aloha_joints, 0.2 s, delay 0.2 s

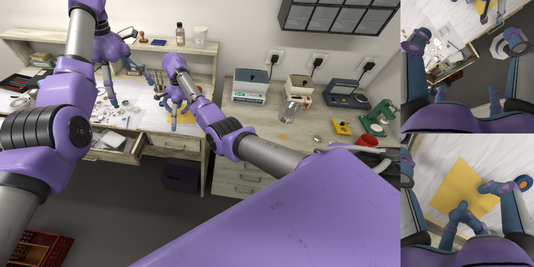R joints 50 0 50 43 -124 80, 741 -254 18, 0 0 -100, 81 -59 0, 92, tips 0 -138 164, 47 0 178, 0 -26 114, -11 0 178. L joints 78 -24 32 52 -144 143, 737 -32 272, 0 0 -100, -43 -90 0, 195, tips 0 110 179, 110 0 179, 0 -110 179, -110 0 179. Camera 87 -35 674, 56 -29 -78, -46 -89 0
[1.361, -0.410, 0.559, 0.910, -2.517, 2.495, 1.00, 0.000, 0.110, 0.179, 0.110, 0.000, 0.179, 0.000, -0.110, 0.179, -0.110, 0.000, 0.179, 0.864, -0.007, 0.877, 0.755, -2.172, 1.396, 0.47, 0.000, -0.138, 0.164, 0.047, 0.000, 0.178, 0.000, -0.026, 0.114, -0.011, 0.000, 0.178]

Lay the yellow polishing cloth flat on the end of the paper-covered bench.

[1.361, -0.410, 0.558, 0.910, -2.516, 2.494, 1.00, 0.000, 0.110, 0.179, 0.110, 0.000, 0.179, 0.000, -0.110, 0.179, -0.110, 0.000, 0.179, 0.875, -0.011, 0.869, 0.751, -2.171, 1.397, 0.47, 0.000, -0.137, 0.163, 0.049, 0.000, 0.179, 0.000, -0.025, 0.113, -0.012, 0.000, 0.179]
